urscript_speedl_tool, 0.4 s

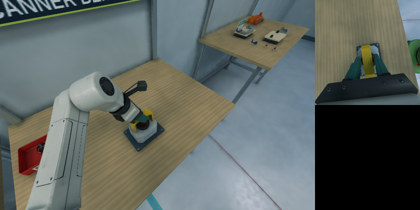R -65 399 275, 36 88 31, 66 0 -75, 40. Base. Head -26 51. Camera 1393, 0 78 63, 100 0 0

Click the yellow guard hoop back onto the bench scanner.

speedl(in_tool([0.041, 0.014, -0.115, 0.00, 0.00, 0.00]), a=5)
rq_move(92)
set_base([0.000, 0.000, 0.000])
set_head([0.00, 0.00])
